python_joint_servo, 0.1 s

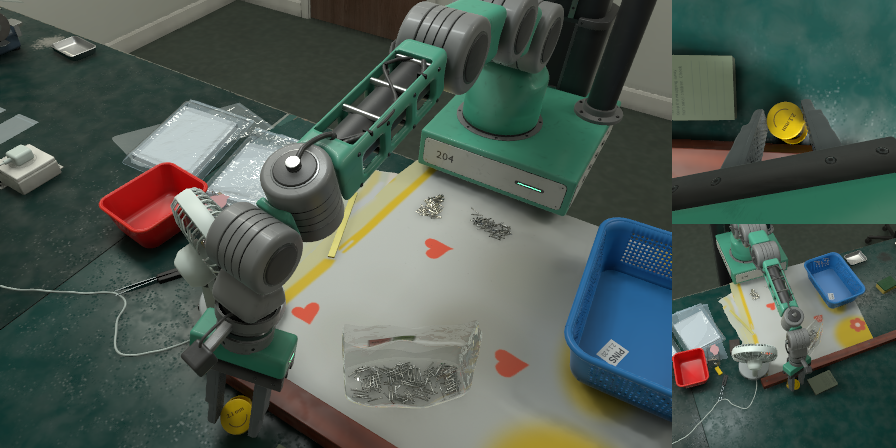R joints 2 64 5 37 4 59 -24, 790 -43 38, 25 -4 -97, 29 -95 12, 42. Torso joints 440. Camera 995 249 681, -60 -41 -69, -56 83 -1
arm.servo_j([0.040, 1.121, 0.086, 0.644, 0.065, 1.036, -0.410])
arm.gripper.move(0.042)
torso.move(0.440)

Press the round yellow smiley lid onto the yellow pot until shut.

arm.servo_j([0.073, 1.037, 0.130, 0.722, -0.017, 0.985, -0.218])
arm.gripper.move(0.040)
